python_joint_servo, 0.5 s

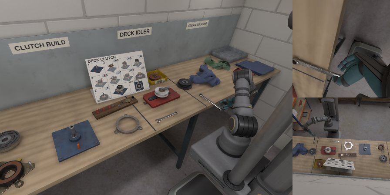R joints 41 53 -37 89 56 94 23, 320 -271 8, 47 87 -12, -11 -8 -99, 25, tips 13 21 104, 18 58 105, 3 58 105. Torso joints 518. Base. Camera -122 710 735, 65 -46 -61, -55 -83 5
arm.servo_j([0.711, 0.929, -0.641, 1.556, 0.969, 1.639, 0.408])
arm.gripper.move(0.025)
arm.move_thumb(0.013, 0.021, 0.104)
arm.move_index(0.018, 0.058, 0.105)
arm.move_middle(0.003, 0.058, 0.105)
torso.move(0.518)
base.move(0.000, 0.000, 0.000)

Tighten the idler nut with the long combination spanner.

arm.servo_j([0.645, 0.889, -0.624, 1.648, 0.985, 1.577, 0.413])
arm.move_thumb(0.013, 0.020, 0.104)
